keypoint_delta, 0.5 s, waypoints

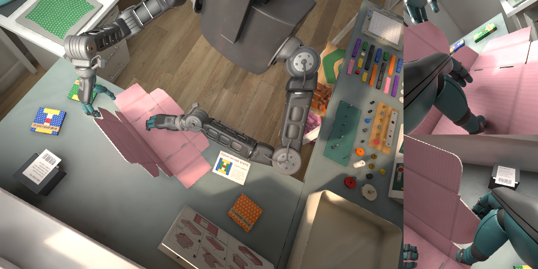R -253 855 414, 49 87 -9, -54 23 -81, 63, tips 15 7 125, 21 84 125, 4 86 125, -12 87 122. L -58 1007 403, -27 96 4, 96 28 -11, 67, tips 16 -7 122, 21 -89 125, 4 -90 125, -12 -90 122. Base. Camera 1814, 12 93 34, 99 -13 0

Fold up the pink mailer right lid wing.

R450573434493503515486509511t500501500i500500499m500500500r500500500 L505510496509504495485496498t489513498m500500500r500500500 B500500500
